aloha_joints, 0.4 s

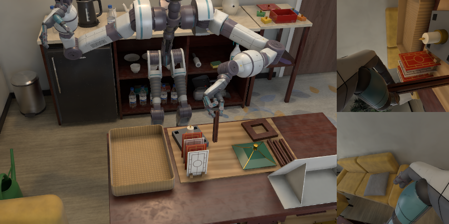R joints 9 59 85 129 71 -108 100, 394 -653 1257, 75 33 -58, 18 -94 -29, 119, tips 21 -14 152, 30 130 154, 6 130 155. L joints 98 49 -70 113 41 -39 -30, 836 88 1018, 86 7 -50, -9 100 -3, 4, tips 21 -41 153, 24 -77 155, 9 -56 80. Torso joints 402. Base. Camera 2075 -375 2015, -78 14 -61, 17 99 1
[1.705, 0.860, -1.214, 1.969, 0.723, -0.677, -0.520, 0.04, 0.021, -0.041, 0.153, 0.024, -0.077, 0.155, 0.009, -0.056, 0.080, 0.149, 1.034, 1.487, 2.248, 1.246, -1.891, 1.740, 1.00, 0.021, -0.014, 0.152, 0.030, 0.130, 0.154, 0.006, 0.130, 0.155, 0.402, 0.000, 0.000, 0.000]

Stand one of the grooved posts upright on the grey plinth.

[1.687, 0.781, -1.178, 2.034, 0.586, -0.853, -0.345, 0.00, 0.022, -0.053, 0.150, 0.025, -0.066, 0.152, 0.009, -0.056, 0.080, 0.149, 1.034, 1.487, 2.249, 1.247, -1.891, 1.740, 1.00, 0.021, -0.014, 0.152, 0.030, 0.130, 0.154, 0.006, 0.130, 0.155, 0.403, 0.000, 0.000, 0.000]
